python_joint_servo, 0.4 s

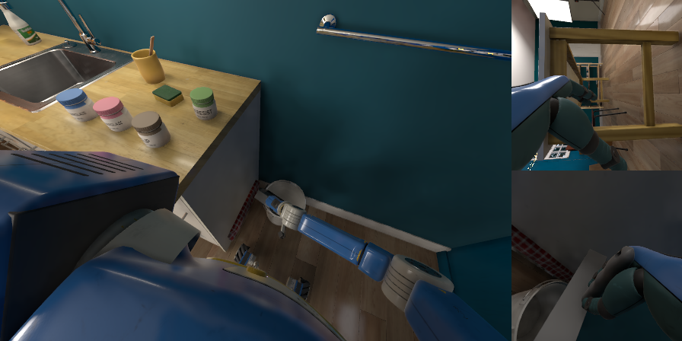R joints 38 16 -84 78 3 -34 19, 454 106 529, 41 -7 -91, 23 97 3, 17, tips 15 31 124, 21 62 125, 4 63 125. L joints -52 24 -25 92 24 -100 145, -219 219 509, -54 -52 -66, 81 -53 -25, 96, tips 15 12 123, 21 -106 124, 4 -106 125. Torso joints 513. Base. Camera 115 35 1293, 51 27 -82, 47 -88 0
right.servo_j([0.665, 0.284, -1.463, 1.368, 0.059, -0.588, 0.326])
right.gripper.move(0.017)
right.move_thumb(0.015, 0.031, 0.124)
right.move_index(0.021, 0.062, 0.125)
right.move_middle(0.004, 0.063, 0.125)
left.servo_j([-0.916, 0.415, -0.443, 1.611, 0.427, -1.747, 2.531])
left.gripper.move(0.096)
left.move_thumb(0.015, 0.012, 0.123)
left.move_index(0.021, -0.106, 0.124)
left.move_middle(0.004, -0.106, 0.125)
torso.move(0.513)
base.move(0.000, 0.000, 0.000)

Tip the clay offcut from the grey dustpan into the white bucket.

right.servo_j([0.823, 0.217, -1.448, 1.166, 0.505, -0.525, 0.295])
right.gripper.move(0.002)
right.move_thumb(0.016, 0.053, 0.116)
right.move_index(0.020, 0.049, 0.120)
right.move_middle(0.005, 0.056, 0.122)
left.servo_j([-0.916, 0.415, -0.443, 1.611, 0.426, -1.746, 2.531])
base.move(0.000, 0.000, 0.001)
